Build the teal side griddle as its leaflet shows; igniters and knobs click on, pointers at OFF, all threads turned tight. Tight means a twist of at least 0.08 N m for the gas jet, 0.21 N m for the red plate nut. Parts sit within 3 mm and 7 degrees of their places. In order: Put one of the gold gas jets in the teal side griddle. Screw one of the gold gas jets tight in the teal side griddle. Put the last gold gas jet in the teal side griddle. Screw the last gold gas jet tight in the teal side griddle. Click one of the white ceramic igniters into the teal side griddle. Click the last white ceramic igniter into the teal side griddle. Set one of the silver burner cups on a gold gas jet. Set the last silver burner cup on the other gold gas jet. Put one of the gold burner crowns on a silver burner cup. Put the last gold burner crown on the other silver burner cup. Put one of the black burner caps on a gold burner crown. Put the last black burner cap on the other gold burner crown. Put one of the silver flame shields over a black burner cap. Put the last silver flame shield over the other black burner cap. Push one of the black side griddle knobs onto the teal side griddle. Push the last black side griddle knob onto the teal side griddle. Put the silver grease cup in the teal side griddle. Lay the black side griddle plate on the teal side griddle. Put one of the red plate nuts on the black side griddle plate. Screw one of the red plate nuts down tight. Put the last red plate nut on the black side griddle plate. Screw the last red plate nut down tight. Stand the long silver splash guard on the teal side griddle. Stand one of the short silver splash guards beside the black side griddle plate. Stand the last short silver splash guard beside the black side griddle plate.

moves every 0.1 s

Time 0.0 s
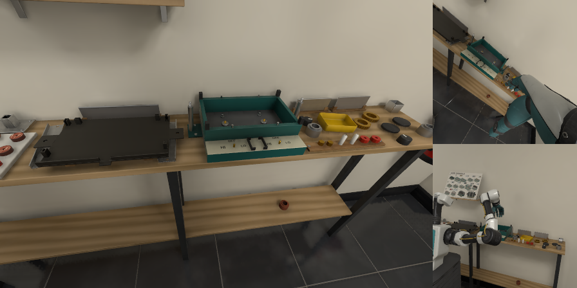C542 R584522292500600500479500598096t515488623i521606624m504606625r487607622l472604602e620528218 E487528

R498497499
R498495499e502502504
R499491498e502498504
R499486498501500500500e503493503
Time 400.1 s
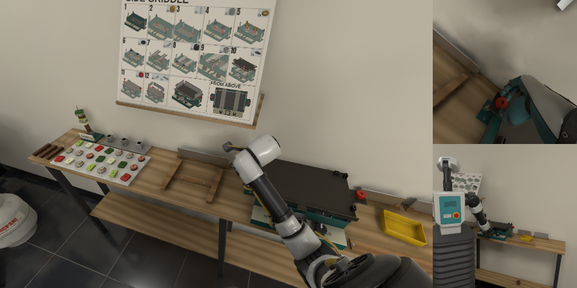C541 R532634373500600501521499598028t510525623i524571625m506566624r490542557l478541551e558626286 E472540

Rt508491501i500503500m500510502r500498506l500499504
Rt504497500m500504501r500499504
Rt501500500l501499504
Rm500499500r500500502l501499504
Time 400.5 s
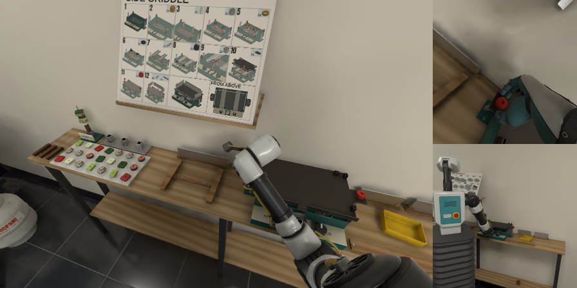C541 R532635373500600500521500598037t515520624i524573625m506573625r490540562l478539557e558626286 E472540

Rr500500502
Rr500500502l500500502
Rr500500502
R499499499500497500500r500500502
R497498499500482500500r500500502
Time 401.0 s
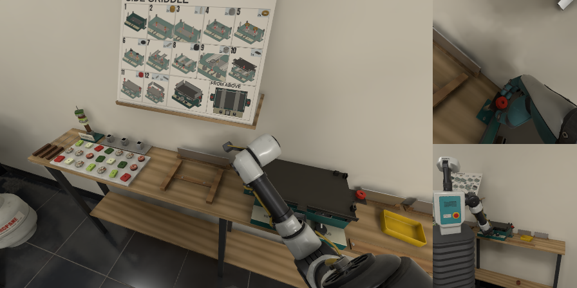C541 R532635372500600500520500598037t515521624i524573625m506572625r490540565l478539560e559626286 E472540

R496497500500466500500
R497497499500456500500
R499498499499453501500
R498498498499453501500
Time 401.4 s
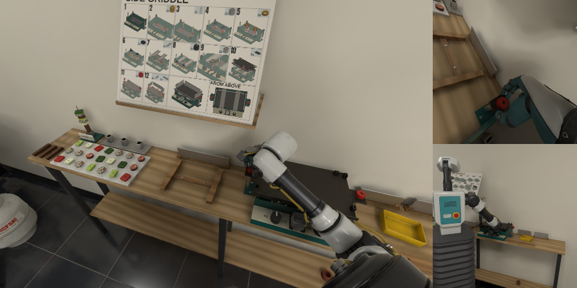C541 R531635373501600500467501594037t515521624i524573625m506572625r490540566l478539560e583611287 E472540

R498498499500453501500
R497498500500453501500
R498498500500456501500
R497497500500471502500
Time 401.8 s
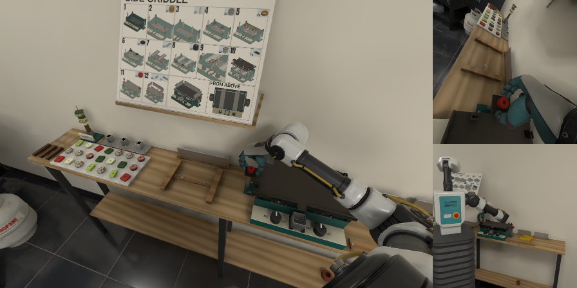C541 R531635372501600500417501556037t515521624i524573625m506572625r490540566l478539560e593596293 E472540

R496497500500487502500
hold
R497498499
hold
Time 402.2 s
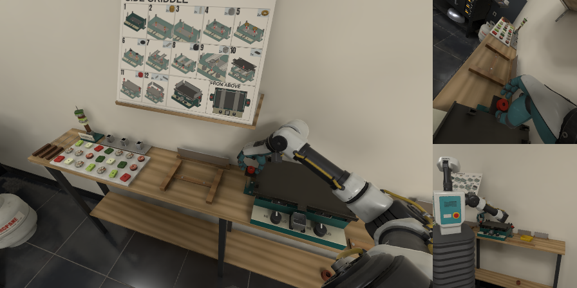C541 R530634372499600500411500546037t515521624i524573625m506572625r490540566l478539560e592596295 E472540

Rt500510500i500490500m500490500
Rt500511500i500489500m500489500
Rt500504500i500488500m500489500
Rt500503499i499502499m500502499
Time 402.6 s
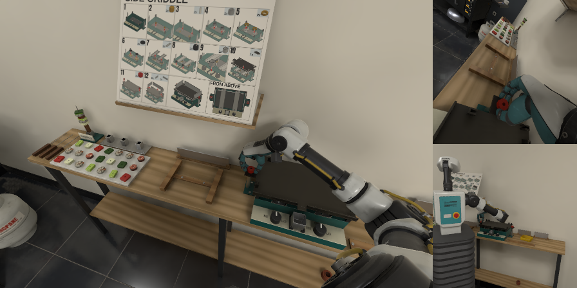C541 R530634372500600500412500547022t515525625i524562625m506562625r490540566l478539560e592596295 E472540

Rt501511497i499501499m500501498r500500498l501501498
Rt501514496i499500498m500499497r500500497
Rt501516496i499496499m500496498r500500497l501500497
Rt501516496m500496499r500500497l500500498
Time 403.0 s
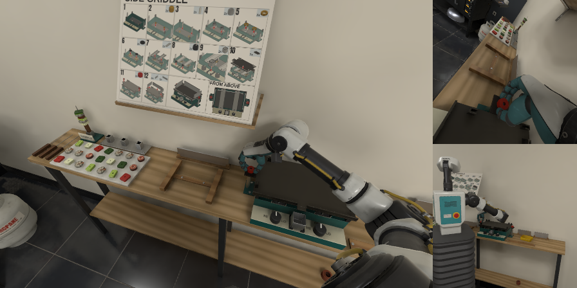C541 R530634372500600499412500547021t516527624i523562624m506563623r490540563l479540557e592596295 E472540

Rt501518495i500496499m500495499r500500497l500500498
Rm500495498r500500497l500500498
Rt501520494i499493498m500492497r500500497l501501498
R498498500500501500500t501521494l500501498
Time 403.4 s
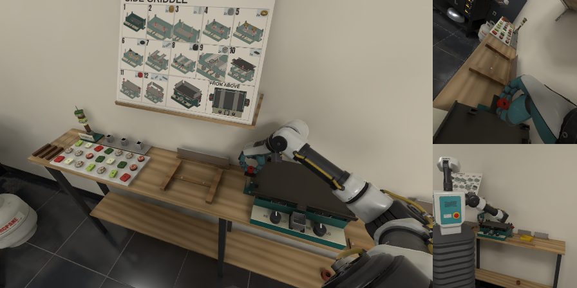C541 R530634372500600499412500547019t516528624i523561624m506562623r490540560l479540555e592596295 E472540

R498498500500513500500r500501497l500501498
R498498500500527500500l500500498
R498498500500536500500l500501498
R498498501500538500500t504520494m499491497r500501499
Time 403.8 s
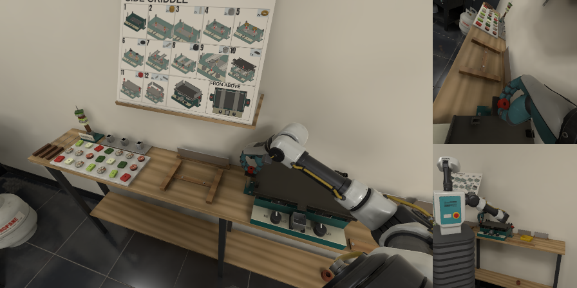C541 R530634372500600499429500570018t511528624i523560624m507564624r490541557l479541552e593597291 E472540

R498498501501538499500
R499498501501538499500t509520494i500496499m499489496r499501499
R499499501500531499500
R499499501500522500500t513520494m499487494r499502499
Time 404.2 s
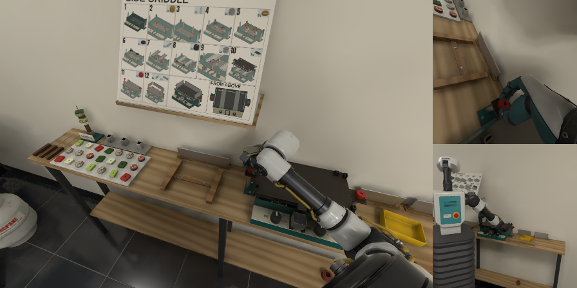C541 R530634372499600499469500595017t508529623i524558624m506565625r490542556l478542551e582613287 E472540

R499498500500515499500
R500498500500514499500t516520494
R500499500500514499500
R499499499500499500500t517520494i498497499m500486495
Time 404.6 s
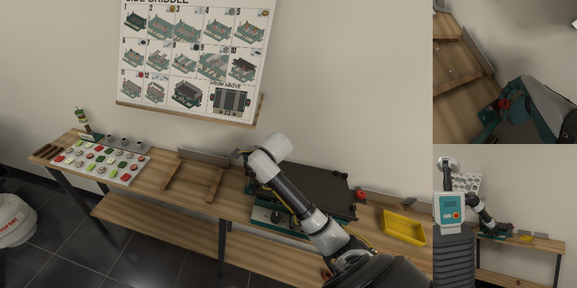C541 R530634372500600500488500599017t508529623i524558624m506565625r489543556l478542551e573620286 E472540

hold
R500498499500496500500t504517495i498495499m499483494
Rt499515495m499483493
Rt492510497m500488496
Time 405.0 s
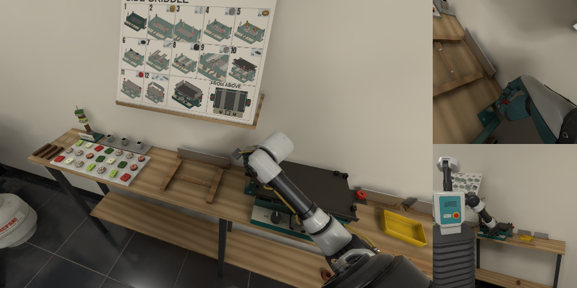C541 R529634372499600500483500598004t526540621i523556623m505563625r489543556l478542551e575618286 E472540

hold
R501499498500508500500
R502499498500518499500t493509496
R502499498499526499500
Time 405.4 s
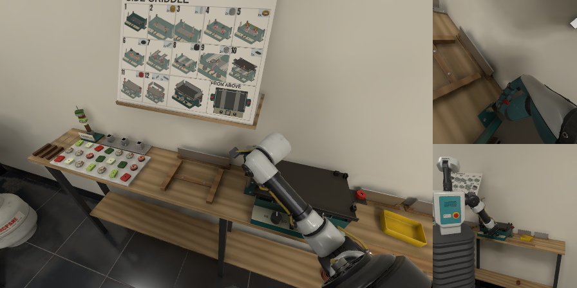C541 R529634372499600500493500600005t524540622i522556624m505564626r489543556l478542551e569622286 E472540

R502499498499528499500
R502499498499521499500
R503499497500511499500
hold
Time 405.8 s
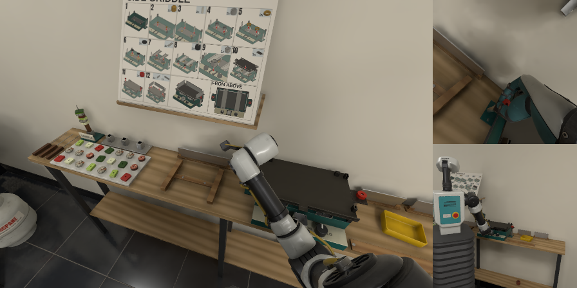C541 R530634372499600500521500598006t521539622i522554623m506566626r489543556l478542551e556627286 E472540

Rt499511495i500499499
hold
R500498498500500500500
hold
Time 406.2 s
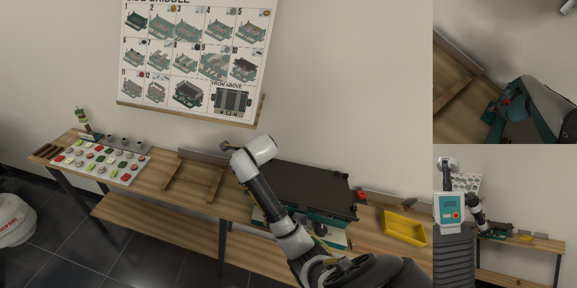C541 R529634372499600501521500598006t521539621i523554623m506566626r489543556l478542551e555627286 E472540

hold
Rt499513496i500498500m499484494
R499498499500500500500
Rt500513496m500483494
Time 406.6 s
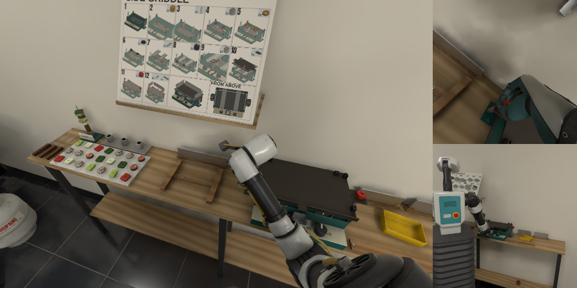C541 R529634373498600501521499598002t522542621i523554623m505565626r489543556l478542551e554627286 E472540

Rt500513495i499496499
Rt495509496i499494498
Rm499485494
Ri499492497
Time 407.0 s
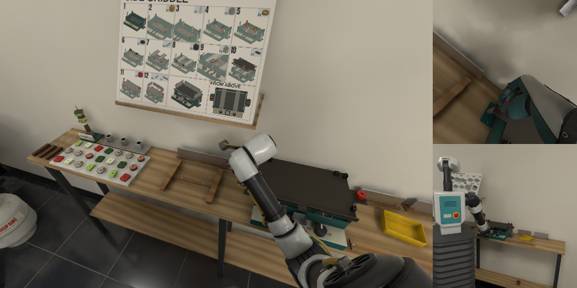C541 R528634373498600501521499598000t522545620i523556624m507562626r489543556l478542551e553627286 E472540

Ri499494498
Rt495500499i499499499m499491496r500499502l500499501
Rt494486502i500510501m500502498r500499503l501497503
Rt493476504i501517502m500509499r500498508l501498507
Rt493473504m500510499r500499505
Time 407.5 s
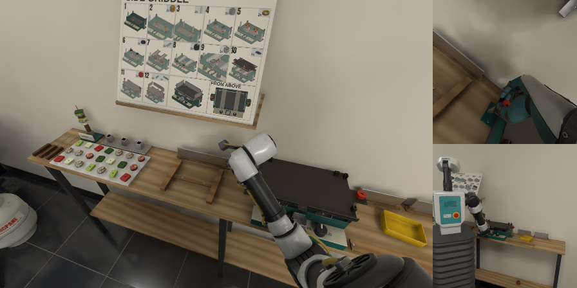C541 R528634373498600501521500598023t518530623i524568626m506569625r490541562l479539556e553627286 E472540

Rt493477503m500508500l500500504
R500499499t498493501i500502500m500503500r500500502
Rt500501500m500499500l500500501
Rt501504500m500499500r500500502
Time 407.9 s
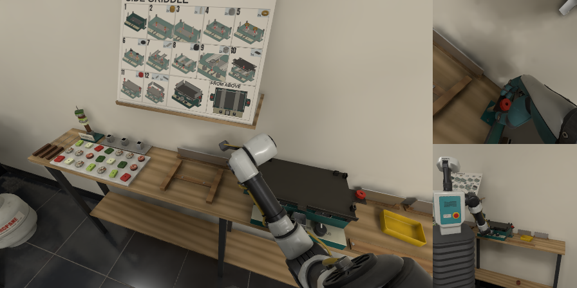C541 R529634373498600501521500598038t514519624i524573626m506573625r490541564l478539559e554627286 E472540

Rt501503500
Rr500499501
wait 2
R502499499499483499500r500500501
R504500499499465499500
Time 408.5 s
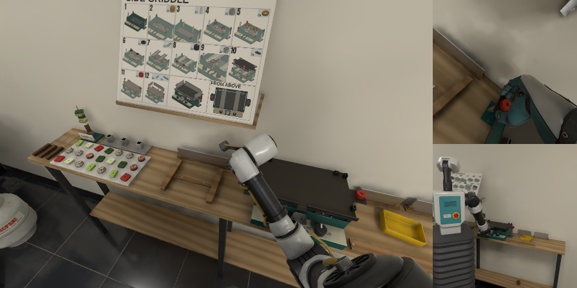C541 R529634373499600500514500599036t515521624i524573626m506573625r490540566l478539559e557626286 E472540

R505499498500454499500
R502498497500453501500
R499498497500452501500
R497498498500452501500
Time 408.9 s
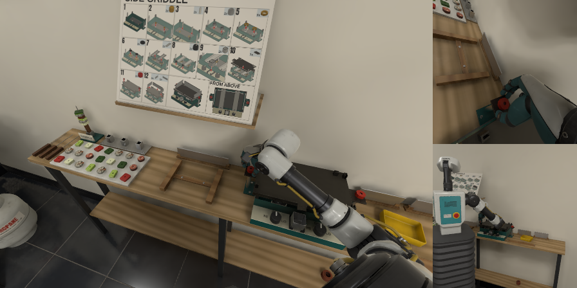C541 R530635372501600499452501588036t515521624i524573626m506573625r490540566l478539559e587607289 E472540

R497498500500453501500
R498497501500457501500
R503498500500471501500
R507499499500487500500
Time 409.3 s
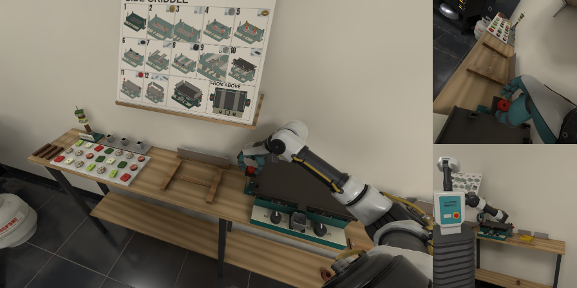C541 R530634372501600499413501549036t515521624i524573626m506573625r490540566l478539559e592596294 E472540

R508499499
hold
R500498499500500500500
Rt500504500i500493499m500496500
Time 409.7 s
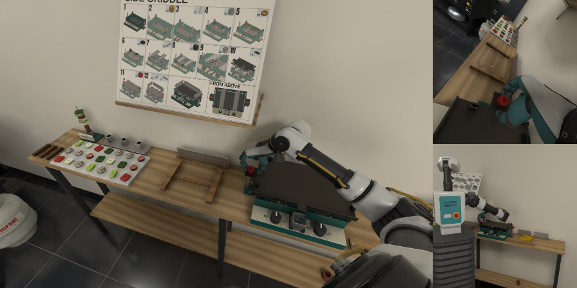C541 R532635372501600499412501547036t515521624i524573626m506573625r490540566l478539559e594593294 E472540

Rt500512500i500486499m500488500
Ri500490500m500488500
Rt500505500i499498499m500500499
Rt500503498i498496498m500499498r500500499
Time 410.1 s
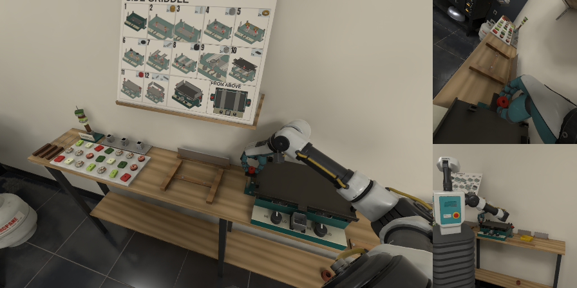C541 R532634372501600499412501547021t515530625i524567626m506566626r490540566l478539559e594593294 E472540

Rt502513494i498491496m500493496r500500497l501500498
Rt503522491i498484495m500487495
Rr500500497l501501497
Rt502520493i498483495m499486495r500500497
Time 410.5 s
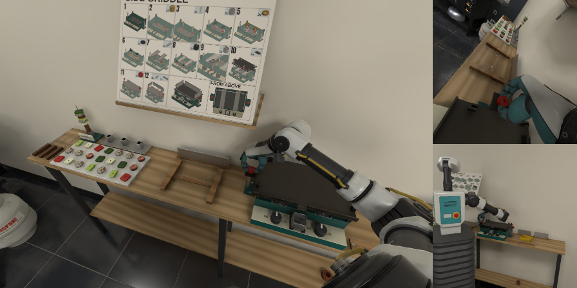C541 R532635372501600499412501547019t515533623i524567625m507566625r490540563l479540556e594594294 E472540

R500498498r500500497l501500498
Rt503521492m499487495r500500497l500500498
Rl500500498
Rm500488495r500501497l500500498
hold
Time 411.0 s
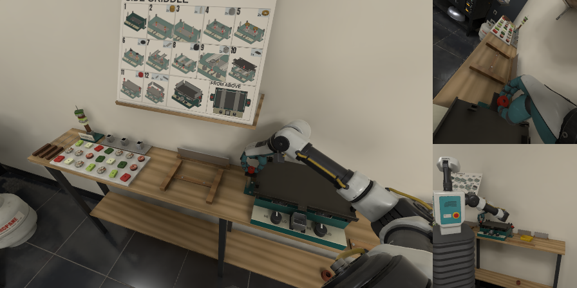C541 R532635372501600499412501547018t515533623i525566625m506565625r490540559l479540553e594594294 E472540

R501499498500507499500t503521492r500501498l500501498
R501499498500520499500
R501498498500532499500
R501498498500537499500m499487495r500501499l500501499
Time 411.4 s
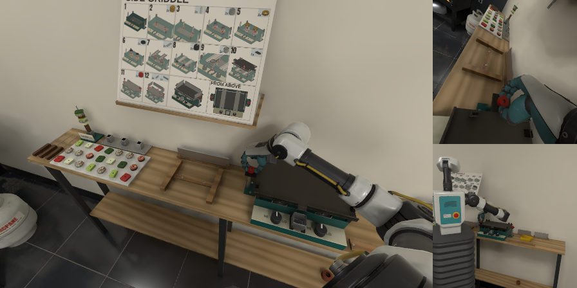C541 R532635372501600499424502565018t512533623i525565625m507567625r490541557l478541552e596594292 E472540

R501499499501539499500
R502499500501540499500t510521492i496486496m499484494r500501499
R502498500501535499500
R502498500500526499500t512521492m500487494r499501499
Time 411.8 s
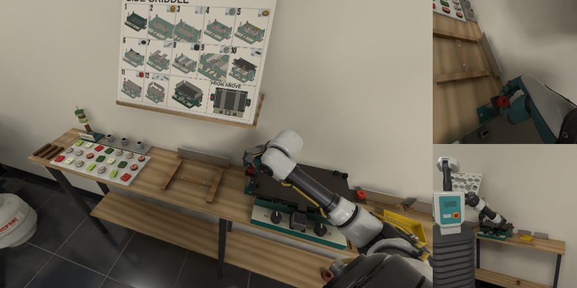C541 R532635372500600499465501594016t510534622i526564625m506566625r490542556l478542551e587608287 E472540

R502499500500519499500
R503499500500515498500
R500498499500499500500t513521492
hold
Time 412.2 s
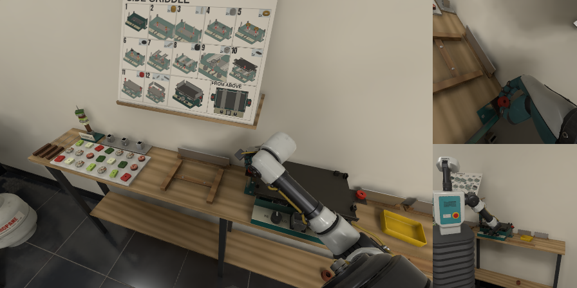C541 R532635372500600499479501598017t510533622i526563625m506566625r489543556l478542551e581615286 E472540

Rt514522491i496487495m499486494
hold
hold
R499498499500500500500
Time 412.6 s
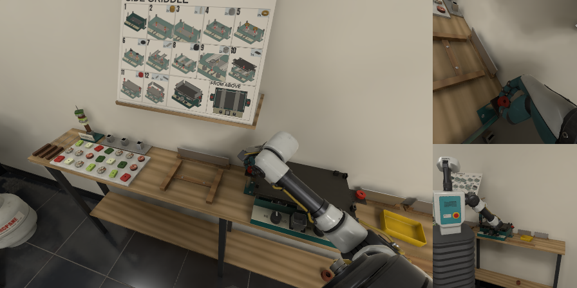C541 R531635372499600499475501597017t512533623i526564625m505566625r489543556l478542551e582613286 E472540

hold
R499498499t513522492i496486495
hold
R499498499500500500500
